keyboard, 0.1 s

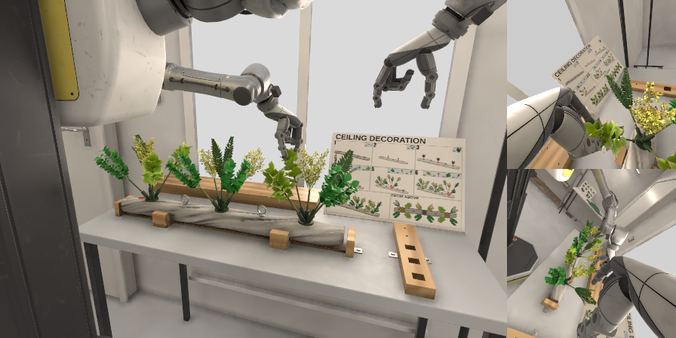R 320 39 661, 8 98 17, -88 -1 47, 50, tips 11 5 134, 17 97 135, 7 47 80, -11 43 71. L 109 196 858, 4 98 -19, -82 -8 -56, 12, tips 15 -29 134, 17 -66 136, 7 -49 68, -11 -46 61. Base. Camera 397, 0 27 96, 100 0 0

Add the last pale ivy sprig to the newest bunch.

L> f1 w2
